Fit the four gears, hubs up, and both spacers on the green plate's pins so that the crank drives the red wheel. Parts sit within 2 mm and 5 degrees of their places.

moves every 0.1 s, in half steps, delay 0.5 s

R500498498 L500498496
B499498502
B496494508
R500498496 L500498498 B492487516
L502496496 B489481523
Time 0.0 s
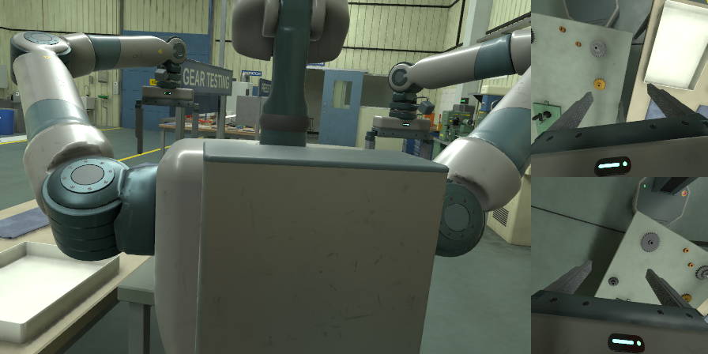C511 R585555505500600500401500486128e638472439 L439547531500600500401500486128e392495461

B485474531
B482468538
B479463545
B477458551
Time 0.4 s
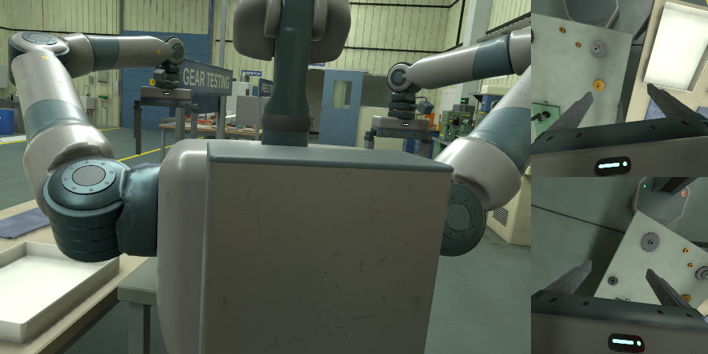C511 R584555506500600500401500484128e639472441 L437547528500600500401500484128e392494457

B474453557
B472449562
B470446566
B469442570
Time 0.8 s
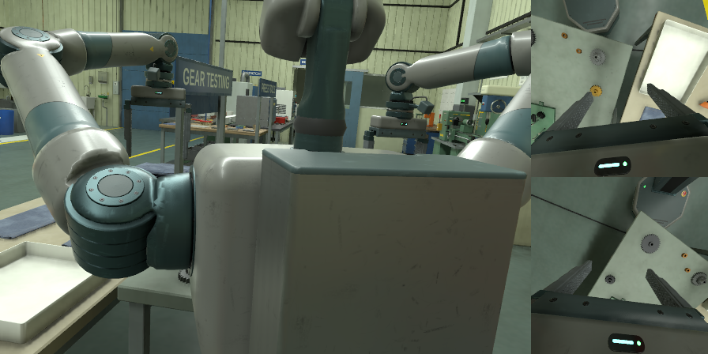C511 R583554507500600500404500473128e645472449 L435547513500600500404500473128e398494438

B468439573
B467438574
B467437575
B467437576
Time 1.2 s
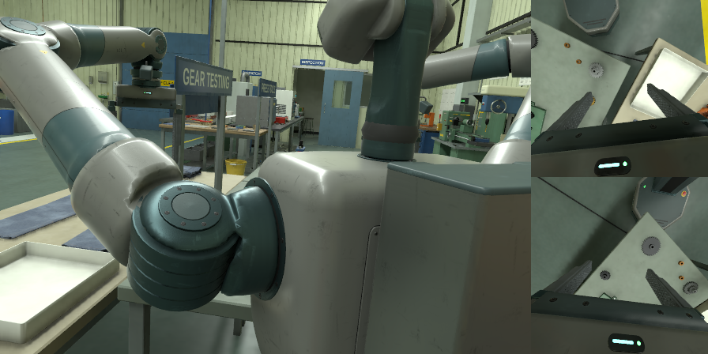C511 R581554510500600500410500455128e652472465 L434547489500600500410500455128e412495408

B467437576
B467438575
B468440573
B469442569
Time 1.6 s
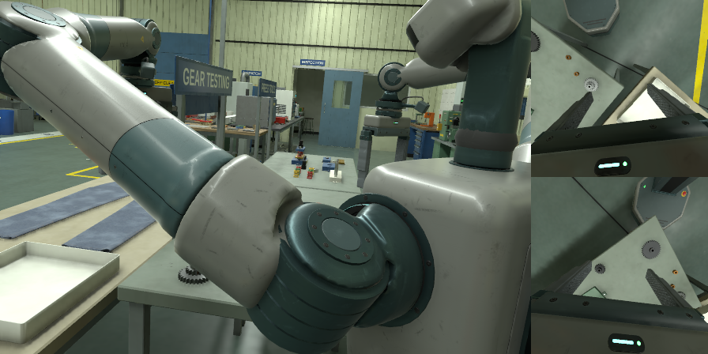C511 R578554514500600500423500437128e657472486 L440547460500600500423500437128e436495376

B471445565
B473449562
B475454557
B477459550
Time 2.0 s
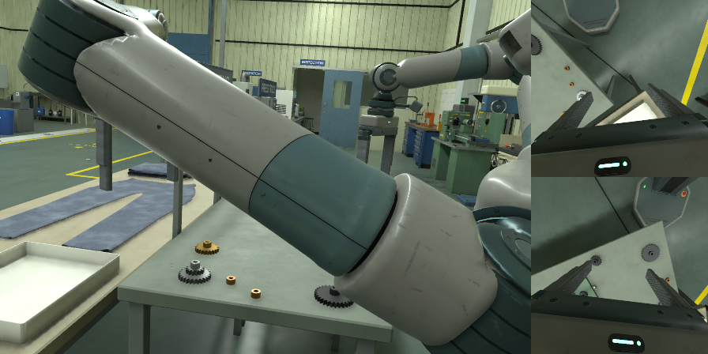C511 R574554517500600500439500421128e657472507 L451547433500600500439500421128e467495350

B479464544
B482470538
B485476531
B489481523
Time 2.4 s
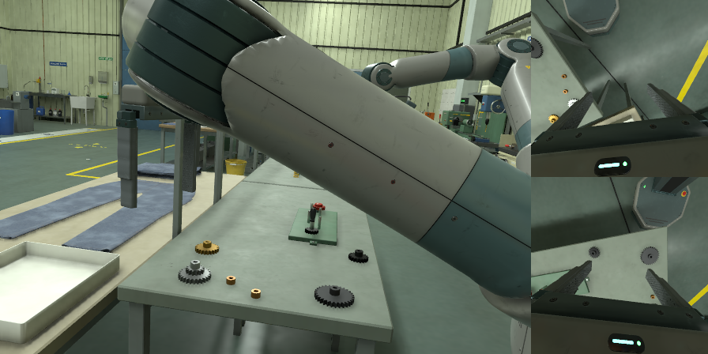C511 R570555519500600500455500411128e654472525 L466547413500600500455500411128e496495335

B493487515
B497494507
hold
hold
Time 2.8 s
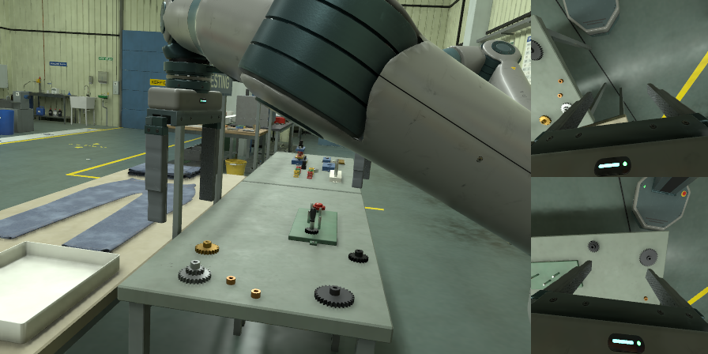C511 R568555519500600500466500406128e650472535 L476547402500600500466500406128e516495328

hold
hold
hold
hold
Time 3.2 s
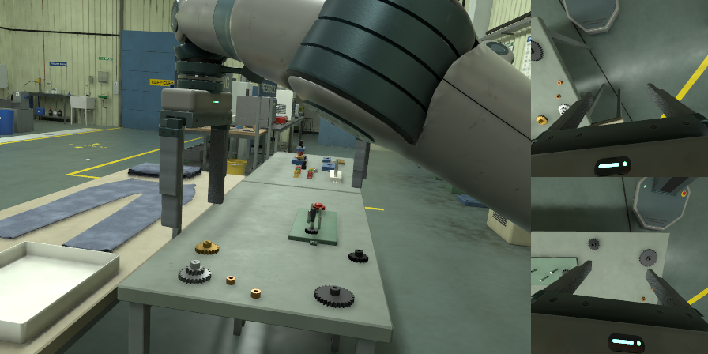C511 R567555519500600500469500405128e649472537 L479547400500600500469500405128e520495327

hold
hold
hold
hold
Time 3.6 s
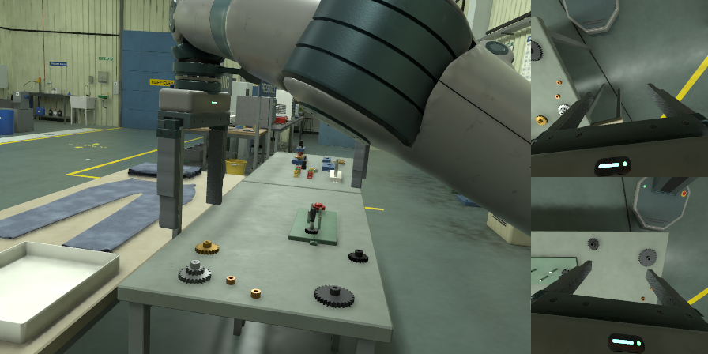C511 R567554519500600500469500405128e649472537 L479547399500600500469500405128e520494327

hold
hold
R502498502
R505496506500502502500
R507494513498504502500
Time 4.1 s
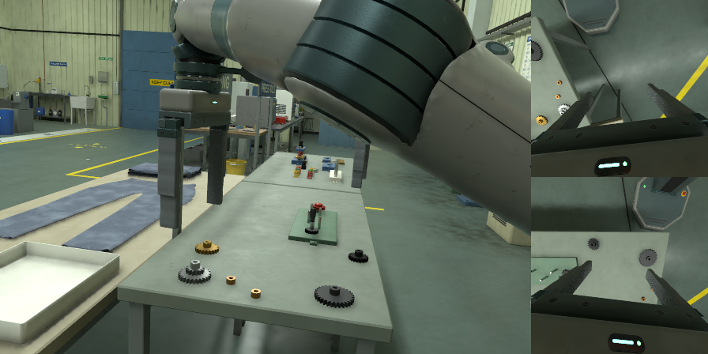C511 R567555519500600500469500405128e649472537 L479547400500600500469500405128e520495327

R510492521498504504500
R513492527497506506500
R516494532497506506500
R516494538495508507500e536524518
R519492544495508509500e540526518
R522494550493510509500e547532521
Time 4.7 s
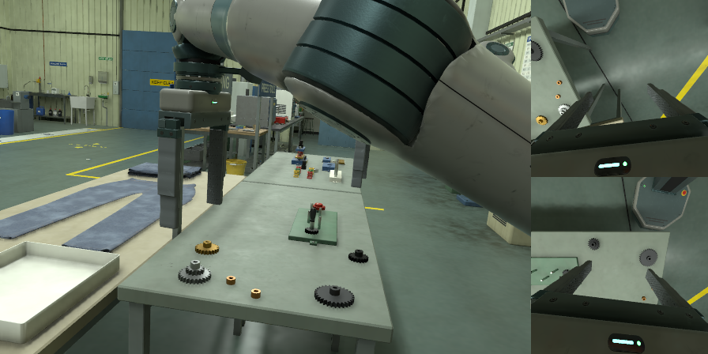C511 R567554520499600499468499405128e651473538 L479547400500600500469500405128e520495327

R526496553493510511500e551540525
R528502557491510511500e553548528
R531506559489510511500e556556530
R531510561489510511500e556564530
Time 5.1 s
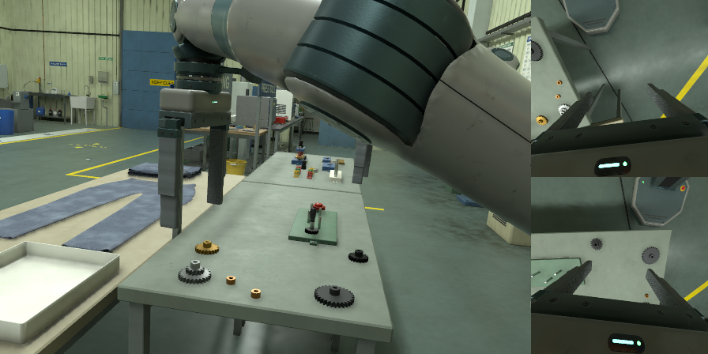C511 R569553526495600497464496407128e657477541 L479547400500600500469500405128e520495327

R531516559487510511500e556572532
R530524557485510514500e554580532
R530530555485508514500
R528538551483508514500
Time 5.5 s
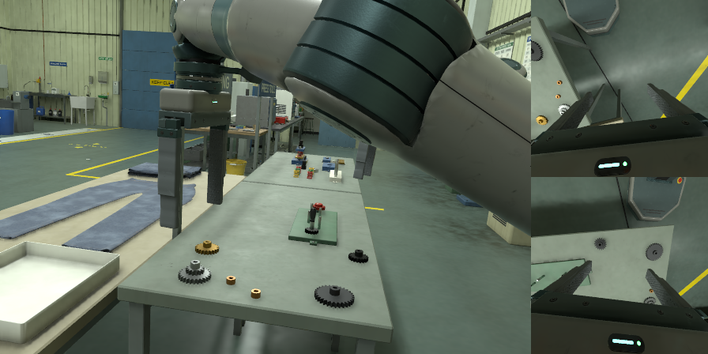C511 R573553535489599493460489409128e667485546 L479547400500600500469500405128e520494327

R523546546481506512500
R514556539481504512500
R507564529479500512500
R498570520479498512500
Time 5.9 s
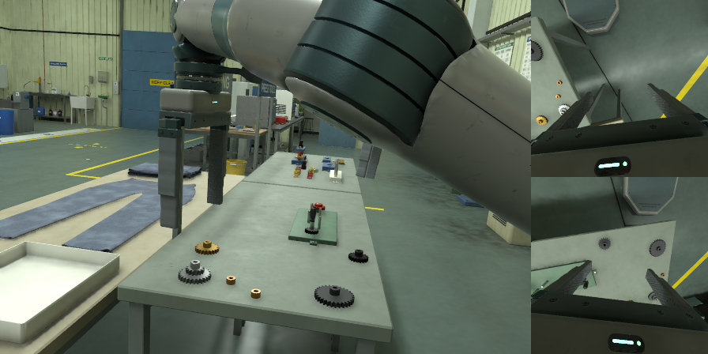C511 R578556545481597486456479413128e677497551 L479547400500600500469500405128e520494327

R487574511479496512500e493626525
R476578501479492512500e480626522
R464580486479490512500e468634520
R453582475479486512500e454634517
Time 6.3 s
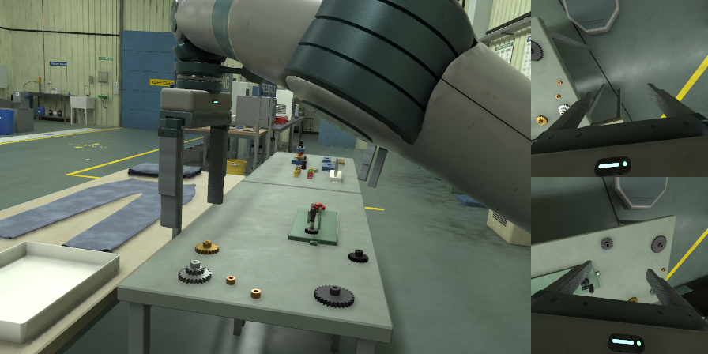C511 R581562552475594478455468416128e682511555 L479547400500600500469500405128e520494327

R441580460479482512500e435634513
R428576448479478512500e417632509
R412570431481474512500e396626505
R403562420485472512500e383616499
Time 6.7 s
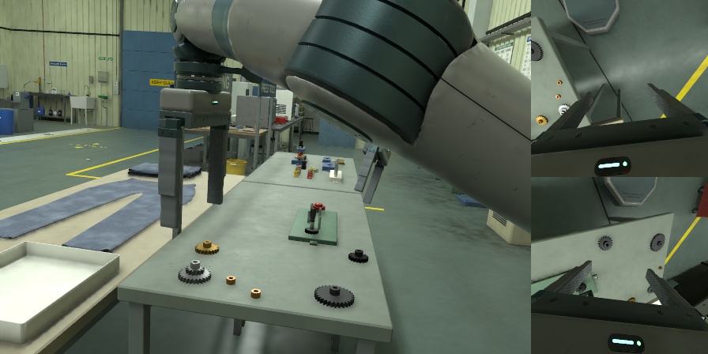C511 R578576555468588465461454421128e681535560 L479547400500600500469500405128e520494327

R393552407487468511500e370602492
R388540396489466511500e358588486
R385530386493462511500e351570480
R384520378495460513500e342556473
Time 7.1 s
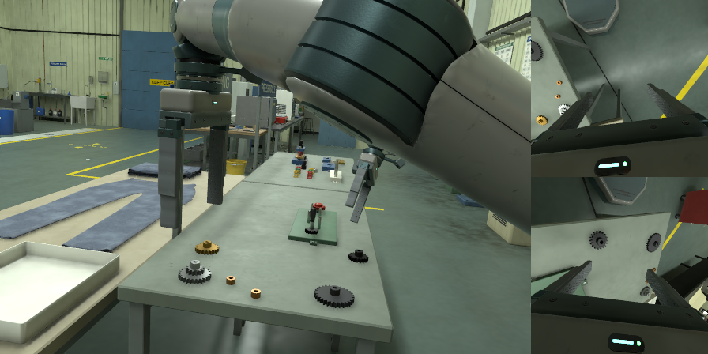C511 R569589549467581451472442424128e670555562 L479547400500600500469500405128e520495327

R383508370499460512500e339538467
R386498364503458512500e335522460
R390488359505458511500e334506454
R395480355509456511500e333492446
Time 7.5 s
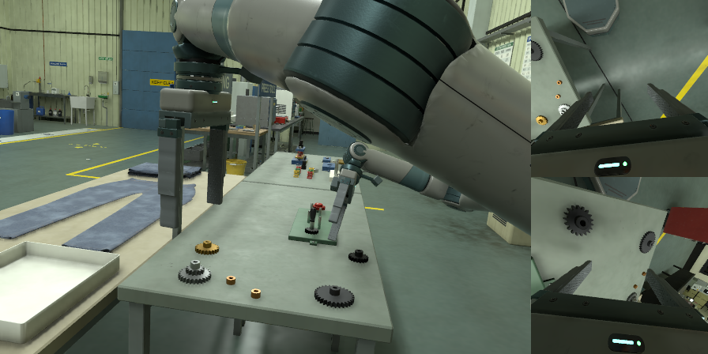C511 R552597535472575440489435425128e649570560 L479547400500600500469500405128e520494326

R401474354513456511500e336478440
R410470357517458510500e342458437
R417468366521460508500e352446432
R424472380525464507500e362432431
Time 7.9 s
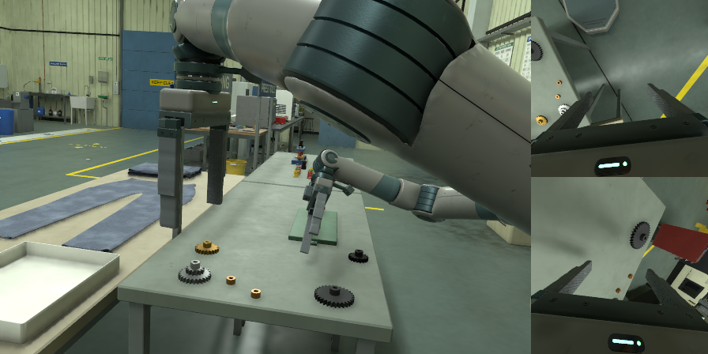C511 R533599515482573434510434425128e624574555 L479547400500600500469500405128e521494326

R433478399529470505500e376424431
R439486420530478503500e394422435
R446492446532486500500e411416441
R451498471534492498500e430420447
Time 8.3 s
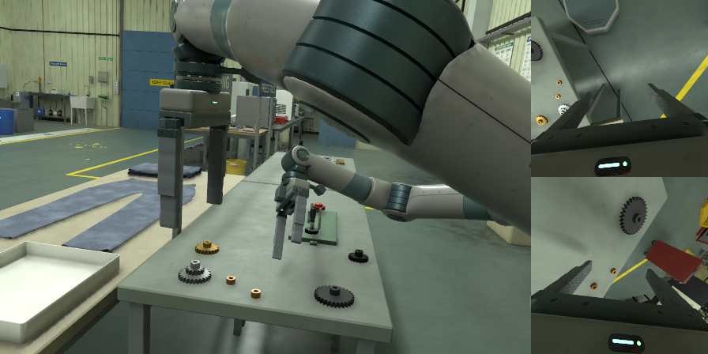C511 R518596493494577436531440426128e599569545 L479547400500600500469500405128e521494326

R455502495534498498500e443422454
R459504513534502498500e453426459
R463504526532506498500e462428466
R466502536530508501500e473432471
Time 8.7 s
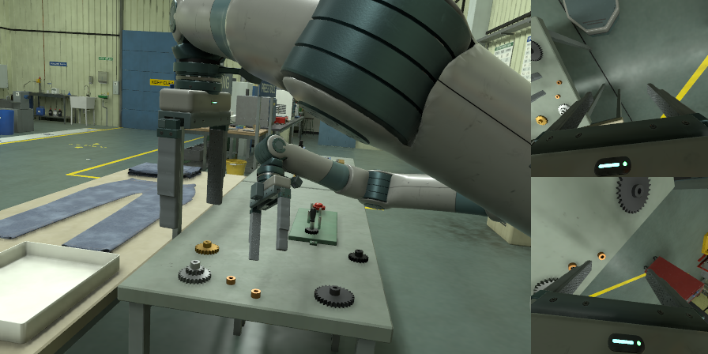C511 R506593477502585448544452424128e582557535 L479547399500600500469500405128e521494326

R468498542528508501500e477436472
R473494545528508501500e479440472
R475490547526510501500e479444472
R477488545525510503500e483450476
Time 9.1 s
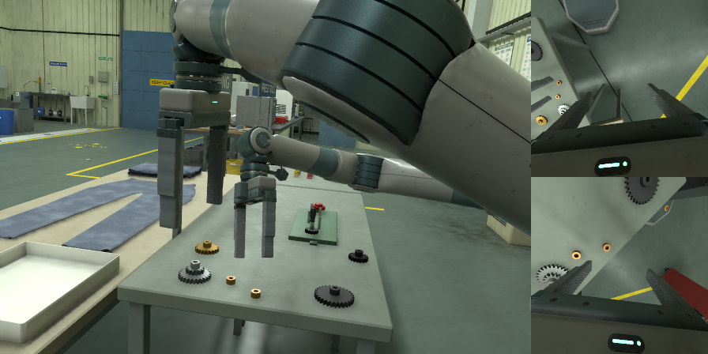C511 R499594476504593464545466417128e574545529 L479547399500600500469500405128e521494326

R479488545523508504500e483456476
R483486542521508504500e488460479
R484486540518506502500e487464477
R488484534516506502500
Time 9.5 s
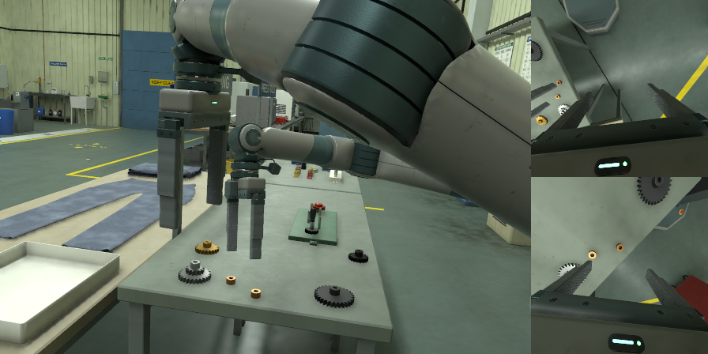C511 R494594483503598479541480411128e571535526 L479547399500600500469500405128e521494326

R489486529514504502500
R493488525512504503500
R496490519e493490489
Re495490490
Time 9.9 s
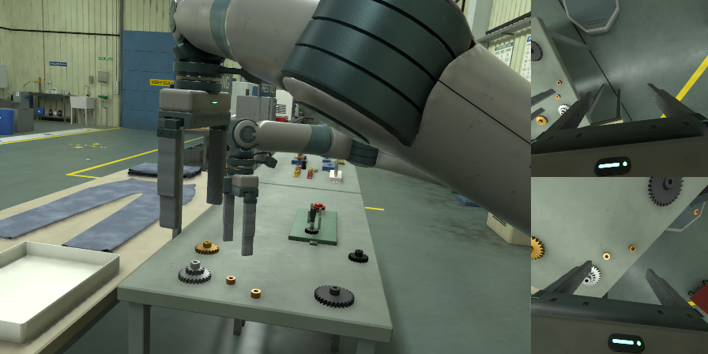C511 R490592490502600491537491408128e570528523 L479547399500600500469500405128e521494326

R501494506
hold
hold
hold
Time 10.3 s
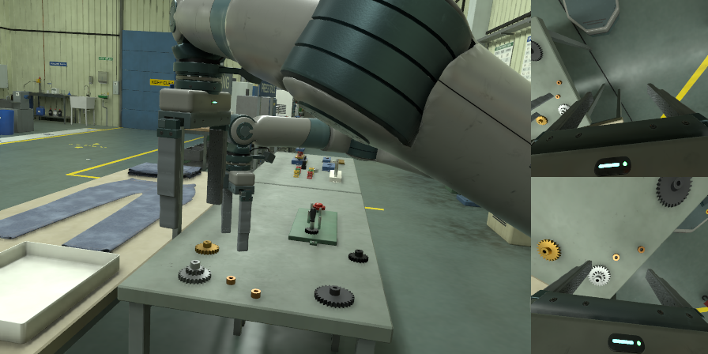C511 R488591494500600498535498406128e570525522 L479547399500600500469500405128e521494326

hold
hold
R504498498
R506496497
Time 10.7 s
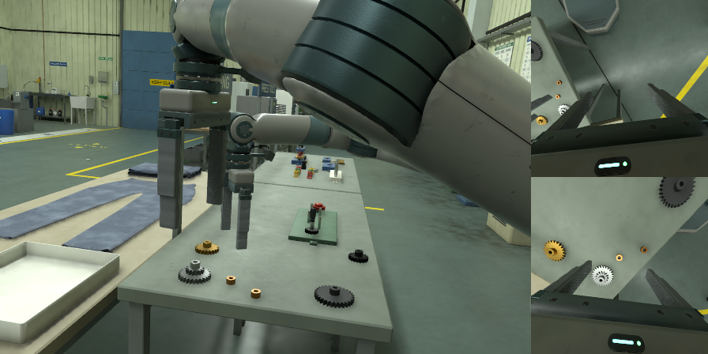C511 R488590495500600499535499406128e570523521 L479547399500600500469500405128e521494326

hold
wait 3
R502516500502500500460
R502536500502502500460
R502566500500500500460
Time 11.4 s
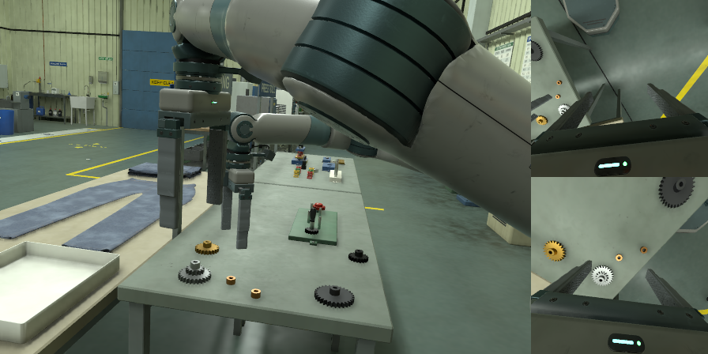C511 R488590495500600499535500406128e570523521 L479547399500600500469500405128e521494326

R502590500500500500460
R502604500500500500465
R504606500e490560497
R504592500e494548497
R504574500
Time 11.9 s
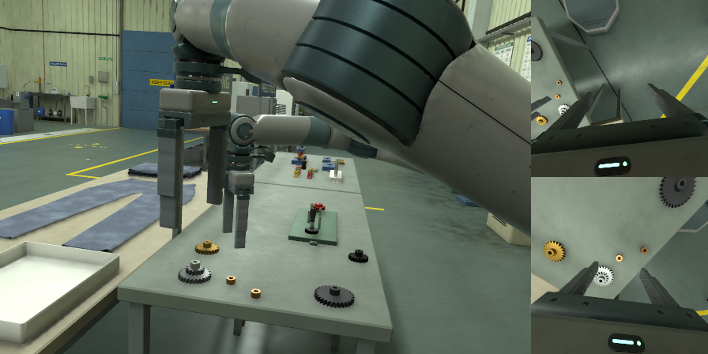C511 R488593495500600500534500406088e569526522 L479547399500600500469500405128e521494326

R502554500
R502538500
R502522500
hold
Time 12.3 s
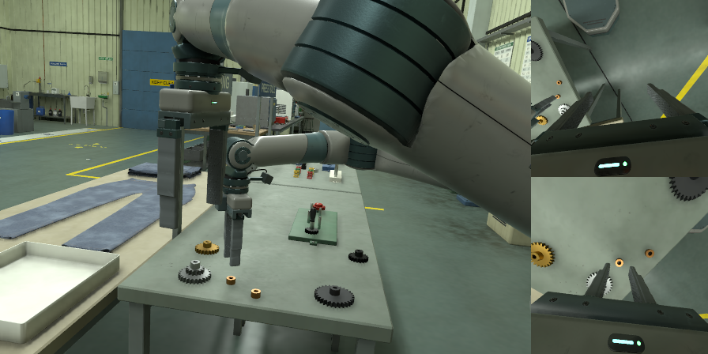C511 R488609495501600500534500406044e569534522 L479547399500600500469500405128e521494326

hold
hold
hold
R502498500500500500460
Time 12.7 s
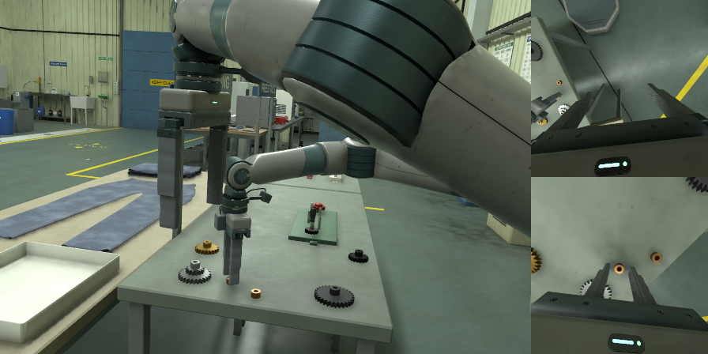C511 R488618495500600500534500406044e568538522 L479547399500600500469500405128e521494326

R502498500500500500460
R502498500500500500461
hold
R502494498
R502486498
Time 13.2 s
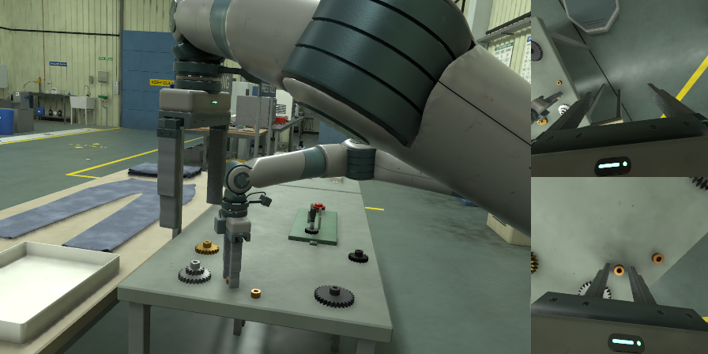C511 R488619495500600500534500406044e568539522 L479547399500600500469500405128e521494326

R502470498
R504452500
R506430499
R508410499
R508388499e501442494
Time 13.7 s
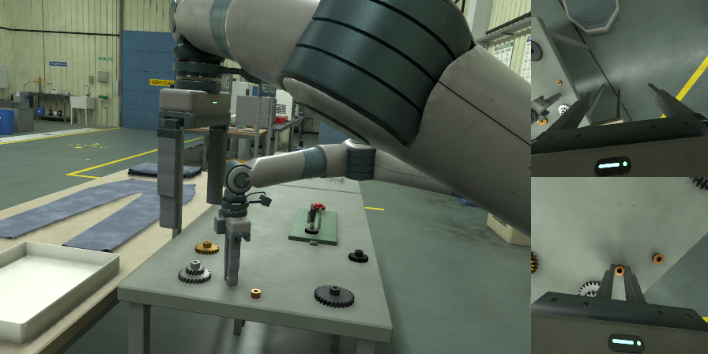C511 R488619495500600500534500406021e568539522 L479547399500600500469500405128e521494326

R508372497e505432491
R508368497
R508382497
R508404497500500500500
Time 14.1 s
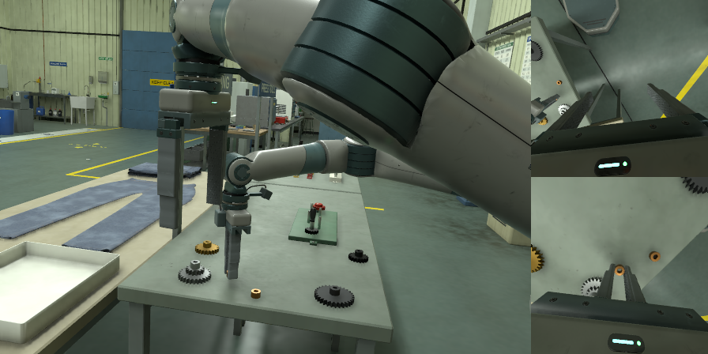C511 R488611495500600500534500406021e569534523 L479547399500600500469500405128e521494326

R508430499
R506454499
hold
R504488500
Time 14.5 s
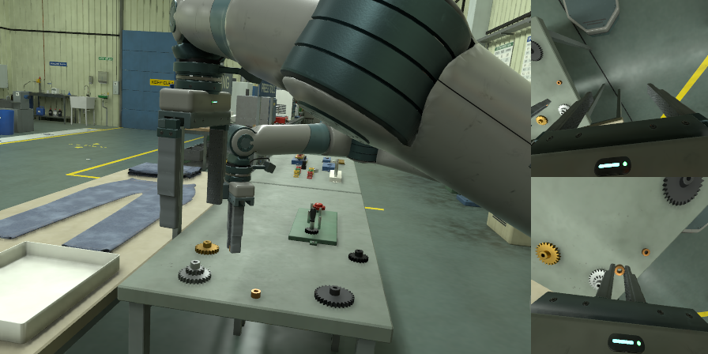C511 R489592495500600500534500406021e570523522 L479547399500600500469500405128e521494326

hold
hold
hold
hold
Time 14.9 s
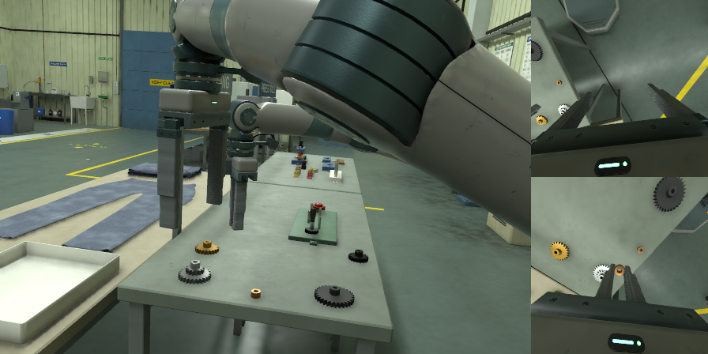C511 R490582495500600500534500406021e571519522 L479547399500600500469500405128e521494326

B501496500
B501490500
B502483500
B504476500
B505469499
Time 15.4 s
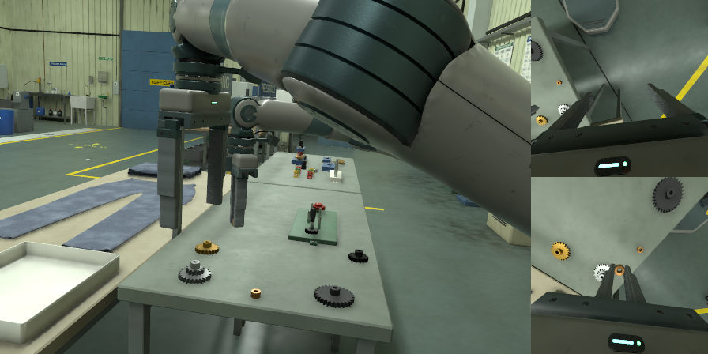C511 R490581495500600500534500406021e571519522 L479547399500600500469500405128e521494326

B506462499
B507456500
B508451500
B508447499
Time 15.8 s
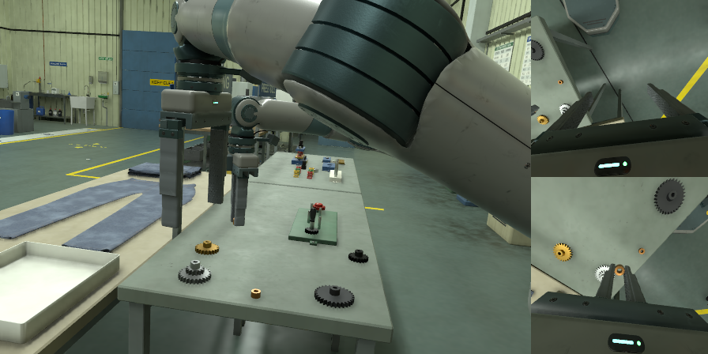C511 R491581499500600500534500406021e572519528 L479547404500600500469500405128e522494333

B508442499
B509438499
B510435499
B510432499
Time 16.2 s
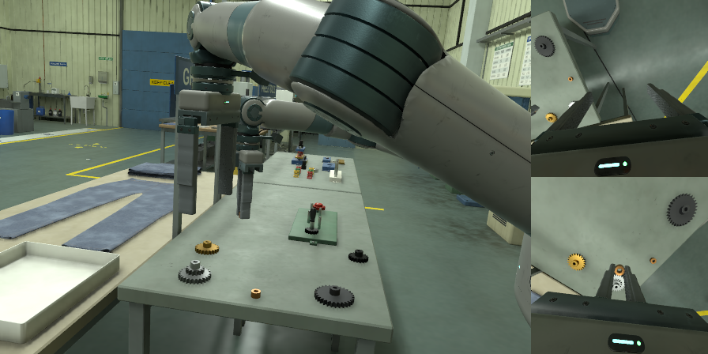C511 R493581517500600500534500406021e575519547 L482547422500600500468500405128e525494352

B510430499
B511429499
B511429499
B511429500
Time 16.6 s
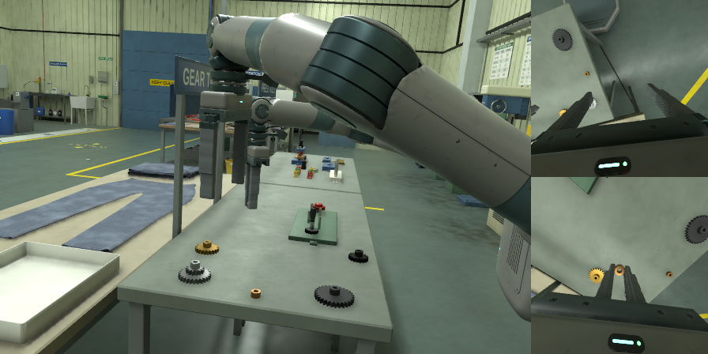C511 R498581543500600500534500406021e580519574 L487547448500600500468500405128e529494379

B511430500
B511432499
B510434499
B509437499
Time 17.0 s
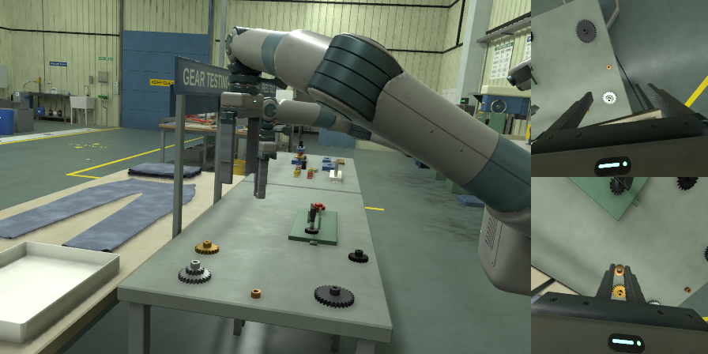C511 R504581575500600500533500406021e586519605 L492547479500600500468500405128e534494410

B509441499
B508446499
B507451499
B507456500
